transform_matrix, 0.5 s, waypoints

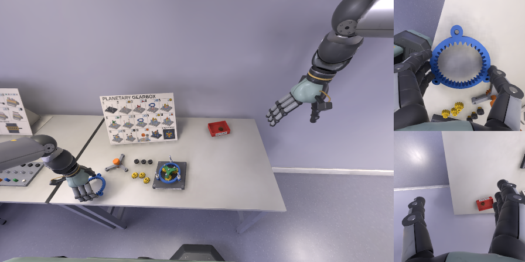R 529 -324 397, 0 0 -100, 0 100 0, 126, tips 0 -75 145, 23 74 147, 0 74 147, -23 74 147. L 411 515 47, -1 0 -100, 93 36 -1, 103, tips 0 62 145, 23 -54 147, 0 -59 147, -23 -54 146. Base. Camera 135 4 743, 68 2 -73, 2 -100 0
right matrix: -1.000 0.001 -0.002 0.529 0.001 1.000 -0.002 -0.324 0.002 -0.002 -1.000 0.397; gripper: 0.126; thumb: 0.000 -0.075 0.145; index: 0.023 0.074 0.147; middle: 0.000 0.074 0.147; ring: -0.023 0.074 0.147
left matrix: -0.356 0.934 -0.012 0.411 0.935 0.356 -0.003 0.515 0.002 -0.012 -1.000 0.047; gripper: 0.103; thumb: 0.000 0.062 0.145; index: 0.023 -0.054 0.147; middle: 0.000 -0.059 0.147; ring: -0.023 -0.054 0.146
base: 0.000 0.000 0.000

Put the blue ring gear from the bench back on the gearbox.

right matrix: -1.000 0.001 -0.002 0.528 0.001 1.000 -0.001 -0.325 0.002 -0.001 -1.000 0.396
left matrix: -0.355 0.935 -0.014 0.433 0.935 0.355 -0.002 0.419 0.003 -0.014 -1.000 0.106; gripper: 0.089; thumb: 0.000 0.045 0.147; index: 0.023 -0.045 0.148; middle: 0.000 -0.052 0.148; ring: -0.023 -0.042 0.147
